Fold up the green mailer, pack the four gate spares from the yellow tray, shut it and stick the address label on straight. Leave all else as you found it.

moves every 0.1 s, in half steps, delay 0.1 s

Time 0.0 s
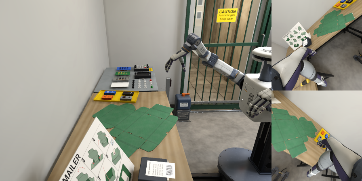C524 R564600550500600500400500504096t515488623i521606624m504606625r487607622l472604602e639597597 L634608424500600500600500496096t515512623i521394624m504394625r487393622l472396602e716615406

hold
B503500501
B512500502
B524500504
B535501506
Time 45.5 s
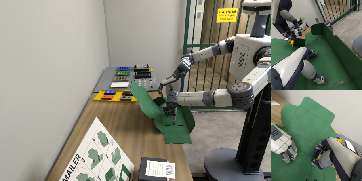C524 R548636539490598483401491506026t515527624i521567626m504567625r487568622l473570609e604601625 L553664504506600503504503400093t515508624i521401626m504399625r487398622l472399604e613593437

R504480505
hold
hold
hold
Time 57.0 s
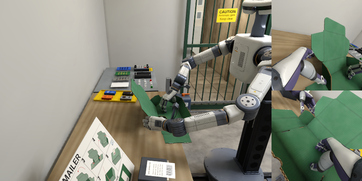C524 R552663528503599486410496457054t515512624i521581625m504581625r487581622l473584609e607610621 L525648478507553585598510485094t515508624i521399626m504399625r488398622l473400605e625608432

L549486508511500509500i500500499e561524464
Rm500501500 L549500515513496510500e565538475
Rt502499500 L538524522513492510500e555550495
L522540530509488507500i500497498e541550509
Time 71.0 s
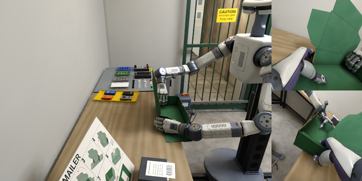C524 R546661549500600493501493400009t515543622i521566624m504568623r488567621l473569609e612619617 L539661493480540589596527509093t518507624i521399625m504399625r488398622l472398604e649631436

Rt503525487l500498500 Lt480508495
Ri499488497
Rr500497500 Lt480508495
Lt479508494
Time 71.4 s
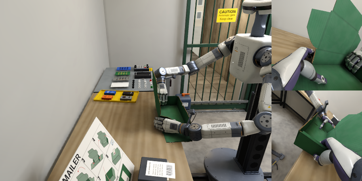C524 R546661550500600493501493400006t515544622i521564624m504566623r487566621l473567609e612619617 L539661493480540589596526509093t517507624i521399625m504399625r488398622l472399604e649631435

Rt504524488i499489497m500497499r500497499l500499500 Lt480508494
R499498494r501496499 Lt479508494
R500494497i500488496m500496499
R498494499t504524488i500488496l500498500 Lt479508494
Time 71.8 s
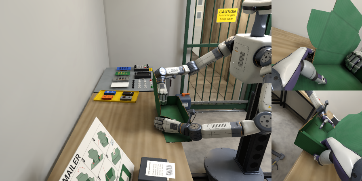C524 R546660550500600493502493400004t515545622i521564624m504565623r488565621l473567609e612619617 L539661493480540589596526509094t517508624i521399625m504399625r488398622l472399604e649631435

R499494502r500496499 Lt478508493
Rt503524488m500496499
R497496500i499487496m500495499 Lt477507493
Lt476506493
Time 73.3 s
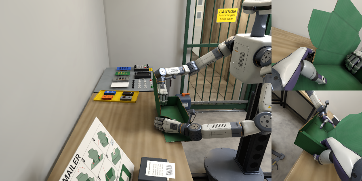C524 R546662550500600492502492400006t515545623i521565624m504566624r487565621l473566609e612620617 L539661493480540589596526509093t518507624i521399625m504399625r488398622l472399604e649631435

R500526500t500502499m500501500 Lt485504497
Rm500500501 Lt486503497
Rt500502500 Lt487503498
Ri500499500 Lt487502498
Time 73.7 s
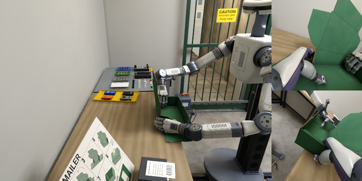C524 R546664550499600492502492400007t515544623i521565625m504567625r487566621l473566609e613621617 L539661493480540589596526509092t518506624i521399625m504399625r488398622l472399604e649631435

Lt488501498
hold
Rt501503499 Lt488500499
Rm500499500 Lt488499500
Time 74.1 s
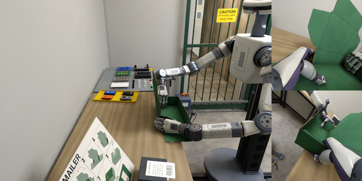C524 R546664550499600492502492400007t515543624i521565625m504567625r487565621l473566609e613621617 L539661492481541589596527509092t519506624i521399625m504399625r488398622l472399604e649631435

R497502500500500500500 L497502500500500500500t488498500
L497502500t489497500
hold
Ri500498500
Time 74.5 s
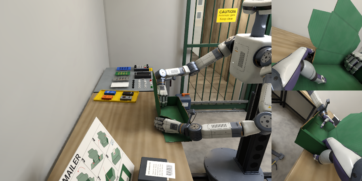C524 R546664550499600492502492400007t515544624i521565625m504566625r487566621l473566609e613621617 L539661493481540590596526509091t517505625i521399625m504399625r488398622l472399604e649631435

Rt500503499 Lt491498499
R498504499
R500506500501500498500 L498510499496500505500
R500510500502500497500 L500514497495500506500
hold
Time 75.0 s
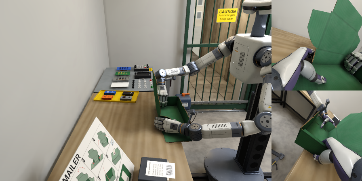C524 R546664550500600493502493400007t515543624i521565625m504566625r487565621l473566609e612620617 L539661492480541589596527509090t518504624i521399625m504399625r488398622l472399604e649631436

Rl499500500
R502510501 L497512500
Lt488498500
hold
L497500490493504499500t493488501i500512500m500511500r500512500l500509504
L495478474487510497500t495489500
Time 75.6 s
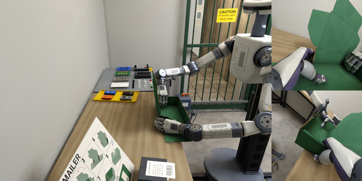C524 R546664550500600493502493400007t515543624i521565625m504566625r487565621l472566609e612620617 L539662492481541589596527508089t520503625i521399625m504399625r488398622l472399604e649631435

L496460449479518491500i500499500m500511500r500511500l500509504
Rl501499500 L506454431473526486500t500502499i500498500m500500499r500504500
L526452424462524483500t500499500i500503500m500501500r500503500l500503501
L553446438449516484500t500500499i500509499m500503500
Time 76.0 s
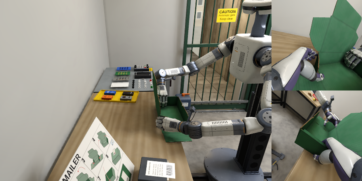C524 R546664550500600493502493400007t515543624i521565625m504566625r487565621l473566610e612620617 L541655482496555583598520491072t515494625i521405626m504409625r488411622l472409609e644615423

L573442465444506487500t500498500i500497500m500503500r500500499
L576444491446498491500i500501500m500503500r500501500e534368430
L572450508451494495500t500498500i500503500m500501500e530390452
L555458527459490501500t500501499i500500499
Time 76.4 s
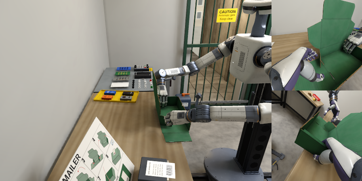C524 R546664550500600493502493400007t515543624i521565625m504566625r487565621l473566610e612620617 L555645475504582557598507483067t515493625i521409626m504413625r488412621l472410609e651590408

L536466548466486504500t500501500i500503500
L522470563471484508500t500501500
L518472572471482511500i500503500
L517474592469478514500
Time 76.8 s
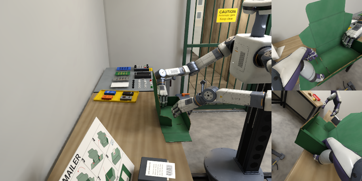C524 R546664550500600493502493400007t515543624i521565625m504566625r487565621l473566610e612620617 L563638484496593537599508491066t515493625i521413626m504413625r488413622l472410609e649588408

L520476614467472520500
L521486630472470524500
L520498634478472526500e381582620
L520510637482474524500
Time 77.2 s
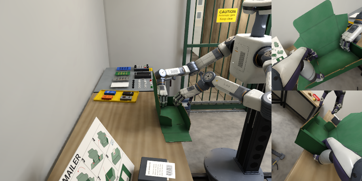C524 R546664550500600493502493400007t515543624i521565625m504566625r487565621l473566610e612620617 L566634505478596515598521507065t515493625i521413625m504413625r488413622l472410609e629602425

L517512635483476522500
L511516625483482515500e421556657
L502520615485490509500e441534641
L493522603486494505500e456520625
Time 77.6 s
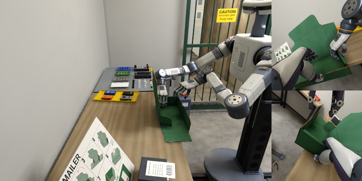C524 R546664550500600493502493400007t515543624i521565625m504566625r487565621l473566610e612620617 L569636531464593500592535518065t515493625i521413625m504413625r488413622l472410609e612614455

L491526597489496501500e469516615
L494538569492498501500e487516579
L496550538e504518541
L499548512
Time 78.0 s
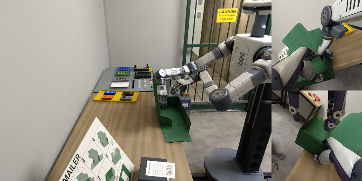C524 R546664550500600492502492400007t515543624i521565625m504566625r487565621l473566610e612621617 L568643547463593492591538517065t515493625i521413625m504413625r488413622l472410609e609617472

L499536502500500500500
L500530500
L499530502
L498534499
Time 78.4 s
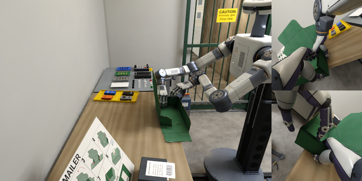C524 R546664550500600493502493400007t515543624i521565625m504566625r487565621l473566610e612620617 L568649548462592492590539517066t515493625i520411625m504413625r488413622l472410609e611620473

L497540498i501503501
L495538496i501507501
Li501509501
Li501514502
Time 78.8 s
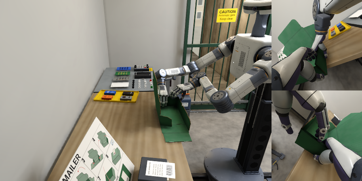C524 R547664550500600493502493400007t514543624i521565625m504566625r487565621l473566610e612620617 L568651549459591493589542517070t515493625i520403624m504413625r488413622l472410609e612621473

Li501516502
Li501518502
Li501520502
Rt503504499m500499499l499499500 Li501521502
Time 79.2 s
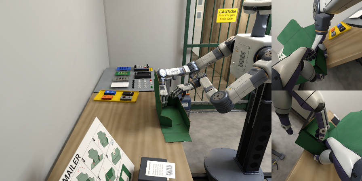C524 R547664550500600493502493400007t514543624i521565625m504566625r487565621l473566610e612620617 L568651548458590493589543518070t515493625i521404624m504413625r488413622l472410609e612621473

R497508500t501502500i500499500r500499500 Li501522501
R497504500t499500500i500500501m500500501r500500501l501500500
R497500500t500498500i500502500m500503501r500502500l500502500 L495512496i501523501
R497496500t500496500i500505500m500505501r500505500l501504500 L494486498i501524501e489484501
R497474500t501482500i500511500m500511500r500510499l500510500 L498466480i500525500e488476480
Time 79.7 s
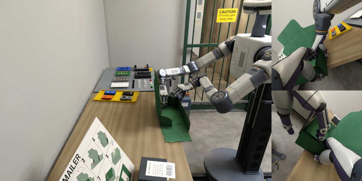C524 R547663550501600493502493400011t514541624i521567625m504568625r487567622l473567610e612620617 L567649548459591492589541518066t515493625i522412626m504413625r488413622l472410609e611620473

R500438500t501471500i500522500m500523500r500521500l499520500 L509462446i499521499e497476445
R506410499500502500500t501470500i500521500m500519500r500518501l500518500 L515468405502504494500i499504499e517480399
R509400495500506500500i500511500r500512500l500512499 L512480377508506496500i499490501e538476363
R509420482501522496500t500490500i500501500m500500499r500502500 L506492362511510499500i499487501e561466340
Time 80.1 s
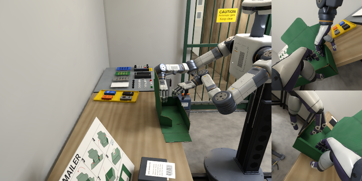C524 R547648550500600493500493400063t515511624i521589626m504589626r487588622l472588610e610616620 L569643532463593495591537516058t515493625i521427625m504413625r488413622l472410609e613615455

R511458466499546492500 L502500360513510500500i500487500e582454336
R514488455497564488500m500498500 L501502359514512498500i500492500e601440341
R518500451497568488500 L502502360514512498500e614426353
R516500449497570488500 L504502358514512498500i500498500e623412371
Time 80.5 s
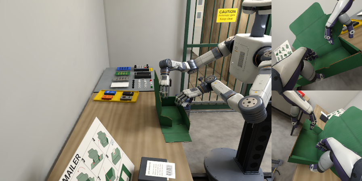C524 R550643542504600491462494408065t515507624i521587626m504587625r487587622l472589609e613619621 L569643505464593507593536512065t515493625i521414626m504413625r488413622l472410609e632604423

R516502449497570488500 L502502357514510498500
R513520457499570489500 L498512369514510498500
R509550466499566492500 L494532397512508494500
R504576475498564496500 L491552427513508490500
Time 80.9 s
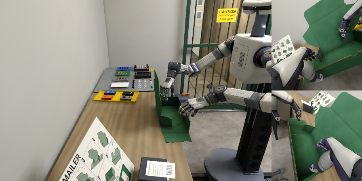C524 R553647533507599488424497435065t515507624i521587626m504587625r487587622l472589609e617626616 L570646480466592518594533509065t515493625i521413625m504413625r488413622l472410609e655588407

R499592484498560499500 L489566456513506487500
R499582492500544500500 L490558477509504489500
R499556494 L495532491
R498530499502506501500
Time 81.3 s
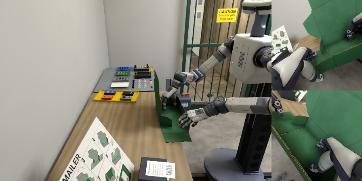C524 R553662530503599485408497461065t515507624i521587626m504587625r487587622l472589609e624634611 L568657473474593524596525507065t515493625i521413625m504413625r488413622l472410609e657588406

R502522501
R502518501 L486500505
L463502509
Rt501500500 L443504511
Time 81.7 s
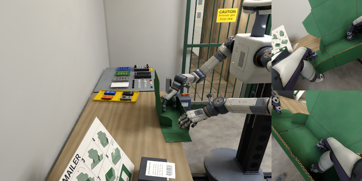C524 R553663530502599486408496461065t514507624i521587626m504587625r487587622l472589609e624634610 L566656474473593524596526508065t515493625i521413625m504413625r488413622l472410609e655589407

L436506514500500497500e448512521
R500516503t501500500 L438506521497502488500e436506526
L446506534494504478500
L456506550493506469500
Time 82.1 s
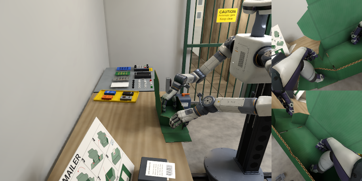C524 R552663530502599486408497461065t514507624i521587626m504587625r487587622l472589609e624634610 L554657478481595523598518506066t514494624i521413625m504413625r488413622l472410609e643591412

Rt501500500 L470504558493508469500
L484500563494506478500t502499500
L495498565497504488500t503499500
Rt502501501 L500496566
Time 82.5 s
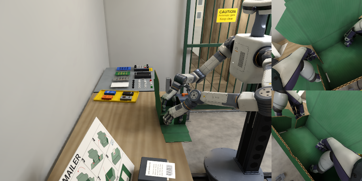C524 R552663530503599486408497461066t515506624i521587626m504587625r487587622l472589609e624634610 L551658490497598520600503501064t513493624i521413625m504413625r488413622l472410609e630592420

L502496565t503500500e467510530
Rt502501501 L501498554t503500500
L501500528
L498502496t502501500
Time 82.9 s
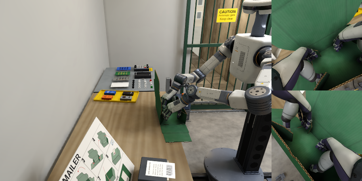C524 R552663530503599486408497461065t515507625i521587626m504587625r487587622l472589609e624634610 L551657500498598520600502501064t516492624i521413625m504413625r488413622l472410609e625593424

Rt501503500m500499500 L495502468
Rt500507500i500498500m500498500 L492502448
Rt501511500i500496500m500497500 L493502441
L493500441t500502500
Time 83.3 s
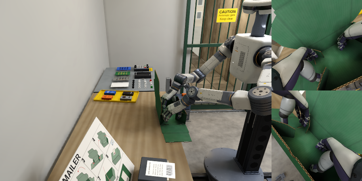C524 R553663530503599486408497461064t515507624i521585626m504587625r487587622l472589609e624634610 L551657492497598520600502501064t517492624i521414625m504413625r488413622l472410609e629592420

Rt501509500m500498500 L491500443t499501500
Rt501506500 L493502454
Rt500504500i500501500m500499500 L494504475t499500500
Rt500503500 Lt499500500
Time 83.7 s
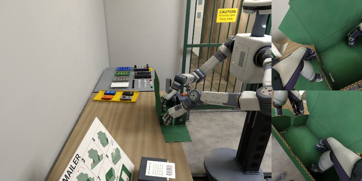C524 R553663530503599486408497461062t515508624i521583626m504586625r487587622l472589609e624634610 L550657483497598520600502501065t516493624i521413625m504413625r488413622l472410609e633590417

Rt500502500i500502500m500501500 L497502500
hold
Rt500501500
hold
Ri500501499 L510496487499492507500t500495500i500505500m500505500r500505500l500506500
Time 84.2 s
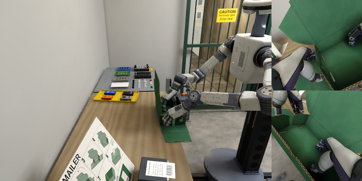C524 R553663530503599486408497461063t515507624i521585626m504585625r487587622l472589609e624634610 L550657483497598520600502501065t515493624i521413625m504413625r488413622l472410609e633590417

L529488466500478523500
Ri500501500 L546480447500468536500t500495500
R502516501t500501500 L553474442499466540500t500492500i500504500
L553478445498468542500t499500500i500501500e573498468
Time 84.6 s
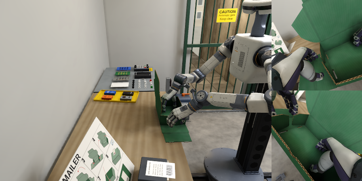C524 R553663530503599486408497461064t515507624i521586625m504585625r487587622l472589609e624634610 L556654476478596518597519516055t515488624i521418625m504418625r488418622l473416609e646591411

L554488453497472543500t500501500e560500478
L558504464492480547500
L560522478488490549500t500501500
L563536488485498549500
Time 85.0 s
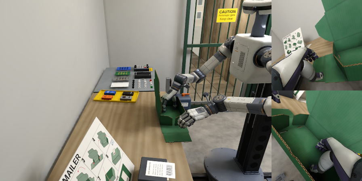C524 R553663530503599486408497461064t514507624i521586626m504585625r487587622l472589609e624634610 L566651467447585508582548530054t515488624i521419625m504418625r488418622l473416609e657593407

L562546495482504549500
L562550498479504550500
L561552499479504550500
L553560501481504544500
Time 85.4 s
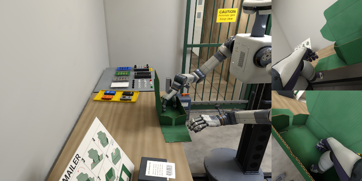C524 R553663530503599486408497461064t514507624i521586626m504585625r487587622l472589609e624634610 L578659465422562500561576521054t515488624i521419625m504418625r488418622l473416609e661603410

L538574499486504535500e493570538
L520586500489504524500e487568543
L502590501e486564545
L483580499e484552541
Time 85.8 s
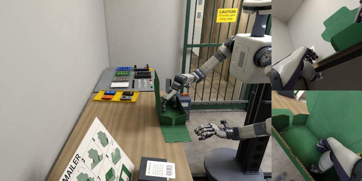C524 R553663530503599486408497461064t514507624i521586626m504585625r487587622l472589609e624634610 L584673465410543497543590512054t515488624i521419625m504418625r488418622l473416609e659617418

L463560499
L447536497
L438516498
L449490501506502495500
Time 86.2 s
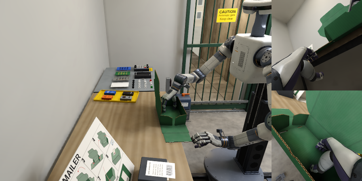C524 R553663530503599486408497461064t514507624i521586626m504585625r487587622l472589609e624634610 L577683465410543497542590512054t515488624i521419625m504418625r488418622l473416609e655623424

L473460509517508488500
L495440516525512481500
L502432520528514481500
L502434520529514479500
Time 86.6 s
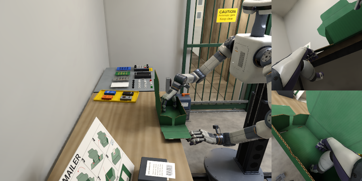C524 R552663530503599486408497461064t514507624i521586626m504586625r487587622l472589609e624634610 L573675467414551508551584520054t515488624i521419625m504419625r488418622l473416609e656614417

L500434520530514481500
L503434525534510479500
L507438531540504478500i501497500e506452476
L507442536546498477500i501496500
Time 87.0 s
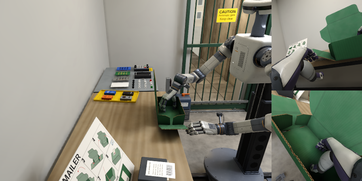C524 R552663530503599486408497461063t514508624i521586626m504586625r487587622l472589609e624634610 L574662473423558526564569533053t515488624i520421625m504418625r488418622l473416609e659602410

L507446536547496476500
L504448541532492482500i501497500
L498454549503484492500
L485460555480484502500
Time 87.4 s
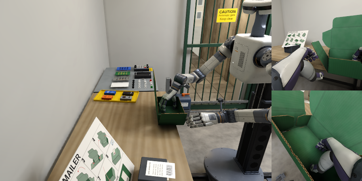C524 R552663530503599486408497461063t514508624i521586626m504586625r487587622l472589609e624634610 L576651481430560538570549552055t515488624i521418625m504418625r488418622l473416609e657600410

L473466555471494508500i501499500
L466474547466508504500
L469490537463520489500e463490509
L476500524458522475500i501499500e465474503
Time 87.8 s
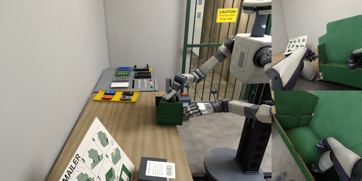C524 R552663530503599486408497461062t514510624i521586626m504587625r487587622l472589609e624634610 L571645490428565525568560542055t515488624i521418625m504418625r488418622l473416609e649605414

L482506516453516469500e462476506
L489512514449508468500i502502501e454490517
L490516513443502469500e441500530
L490518513440496473500i501504501
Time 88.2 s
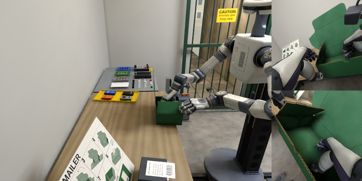C524 R553663530503599486408497461061t514510624i521586626m504587625r487587622l472589609e624634610 L569646493444583506582554517056t515488624i521415625m504418625r488418622l473416609e640602417

L490518510439492478500i501505500
L491516508446492475500
L489508501456498468500i500505500
L485500496469504455500i500504500
